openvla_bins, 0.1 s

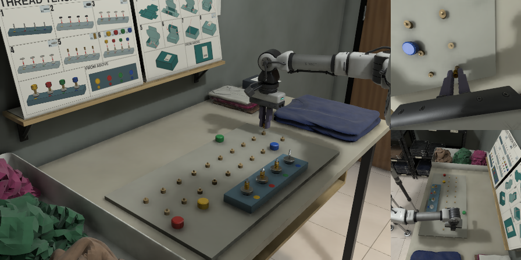R 240 -21 1396, -1 91 41, -75 -28 60, 11. Base. Camera 597, 0 -92 -40

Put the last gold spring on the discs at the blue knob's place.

129 128 119 128 87 111 21 128 128 128
